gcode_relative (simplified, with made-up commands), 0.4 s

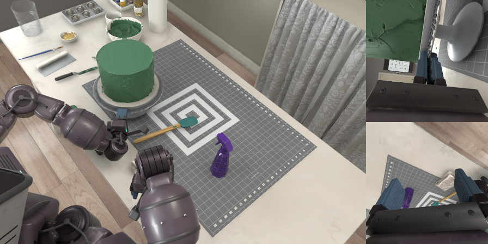R 364 -423 264, 0 0 -100, 0 100 0, 94. L 745 -187 113, 98 19 0, 0 0 -100, 5. Camera -8 -538 1074, 62 9 -78, 20 -98 5

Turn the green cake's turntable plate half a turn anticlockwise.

T2 G91 G1 X0.1 Y-1.3 Z0.0 A-0.2 B0.0 C0.7 S25.5
